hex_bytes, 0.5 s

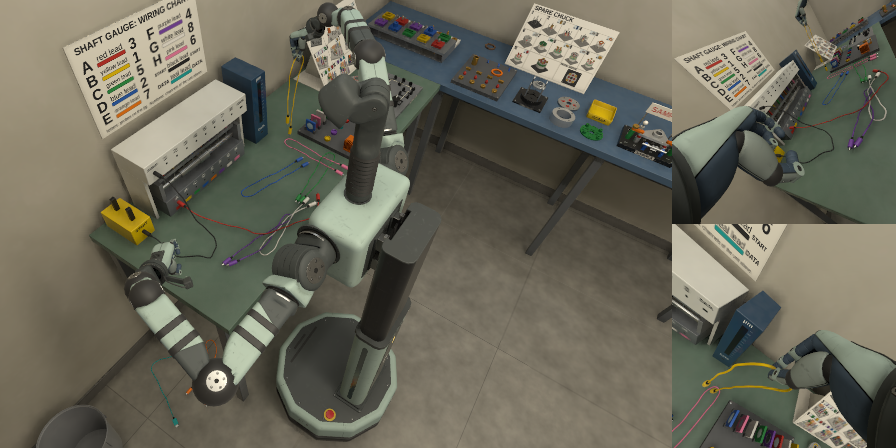R -65 865 1406, -8 99 -11, -79 1 61, 0, tips 13 33 105, 15 44 106, 5 37 54, -8 36 47. L -328 1005 642, 18 91 37, 21 33 -92, 14, tips 14 -21 90, 14 -58 92, 5 -37 62, -8 -34 56. Base. Camera 2106, 7 79 62, 100 -8 0

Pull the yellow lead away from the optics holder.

8457FA5FD8067FB7E3FFF800800800800800800800800800800800800800800800800800800D5C800800800800800800800800800800800800800800800
